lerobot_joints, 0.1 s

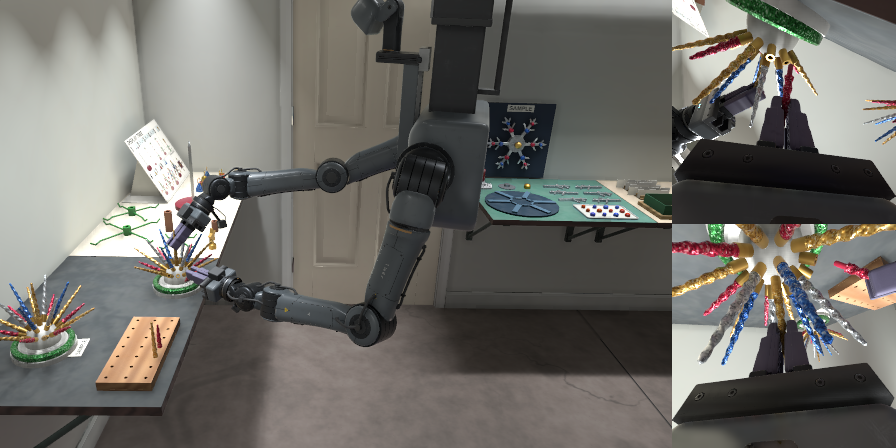R joints 59 -13 2 28 -36 -47 -12, 754 70 904, 41 59 -69, -82 57 0, 10. L joints 8 13 -23 83 6 5 28, 658 141 858, 96 -28 4, 28 94 -21, 9. Torso joints 388. Base. Camera -51 1368 1594, 22 -90 -39, -97 -25 3
{"right_j1.pos": 59.2, "right_j2.pos": -13.5, "right_j3.pos": 1.8, "right_j4.pos": 27.6, "right_j5.pos": -36.1, "right_j6.pos": -47.5, "right_j7.pos": -11.9, "right_grip.pos": 10, "left_j1.pos": 8.4, "left_j2.pos": 13.2, "left_j3.pos": -23.3, "left_j4.pos": 82.9, "left_j5.pos": 6.1, "left_j6.pos": 4.8, "left_j7.pos": 27.7, "left_grip.pos": 9, "t1.pos": 388.2, "forward.pos": 0.0, "left.pos": 0.0, "turn_left.pos": 0.0}

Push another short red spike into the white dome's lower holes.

{"right_j1.pos": 59.1, "right_j2.pos": -13.5, "right_j3.pos": 1.8, "right_j4.pos": 27.6, "right_j5.pos": -36.2, "right_j6.pos": -47.7, "right_j7.pos": -11.7, "right_grip.pos": 0, "left_j1.pos": 9.6, "left_j2.pos": 10.5, "left_j3.pos": -24.3, "left_j4.pos": 77.4, "left_j5.pos": 7.6, "left_j6.pos": 16.1, "left_j7.pos": 26.9, "left_grip.pos": 0, "t1.pos": 388.1, "forward.pos": 0.0, "left.pos": 0.0, "turn_left.pos": 0.0}
